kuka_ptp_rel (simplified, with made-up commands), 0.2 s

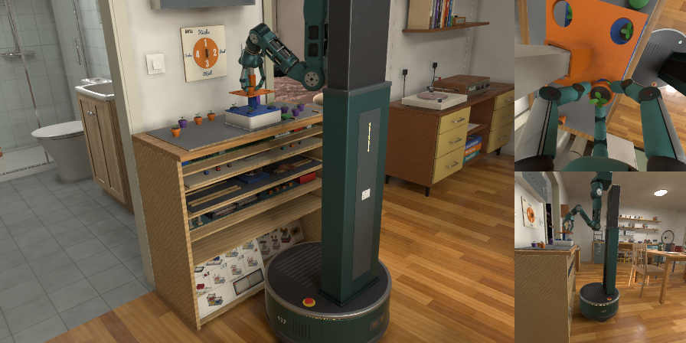R joints -25 -7 140 -30 -89 -152, 380 59 1003, 20 -5 -98, -95 25 -21, 34, tips 0 -25 152, 23 13 152, -21 12 152. Torso joints 769. Base. Camera -976 1150 1307, 72 -59 -37, -65 -76 -4

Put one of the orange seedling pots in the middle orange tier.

PTP_REL {A1 0.05, A2 -0.99, A3 -1.06, A4 -0.01, A5 1.81, A6 1.02}
GRIP(19.5)
